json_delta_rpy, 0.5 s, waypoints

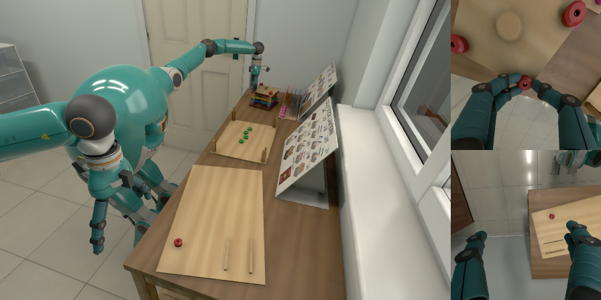R 365 -472 251, 0 0 -100, 0 100 0, 126, tips 0 -75 146, 12 74 147, -12 74 147. L 392 726 121, 1 0 -100, 30 -95 0, 13, tips 0 16 145, 12 -15 146, -12 -12 145. Base. Camera 666 -733 666, -24 78 -57, 95 31 3

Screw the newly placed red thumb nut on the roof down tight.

{"right": {"position": {"x": 0.6, "y": 0.6, "z": -0.2}}, "left": {"position": {"x": 1.5, "y": 0.6, "z": -2.3}, "rotation": {"roll": 0.5, "pitch": -0.1, "yaw": -15.7}, "grip": 0.00, "thumb": {"thumb_x": 0.0, "thumb_y": -17.0, "thumb_z": -8.0}, "index": {"index_x": 0.0, "index_y": 16.6, "index_z": -6.8}, "middle": {"middle_x": 0.0, "middle_y": 10.7, "middle_z": -3.9}}, "base": {"forward": 0.1, "left": 0.1, "turn_left": 0.0}}
